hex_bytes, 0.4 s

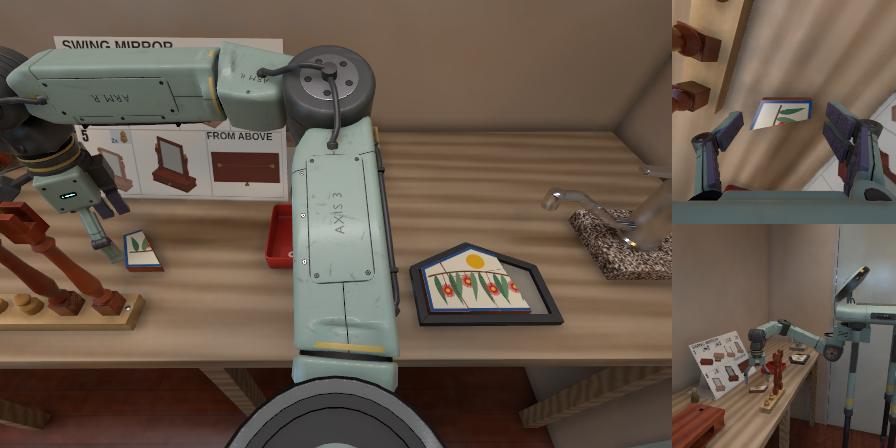R -369 409 341, 0 100 0, -44 0 90, 99. Base. Head 0 49. Camera 476, 0 75 66, 100 0 0

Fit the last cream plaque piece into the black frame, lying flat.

80B8038F38008008002C4800800800800800
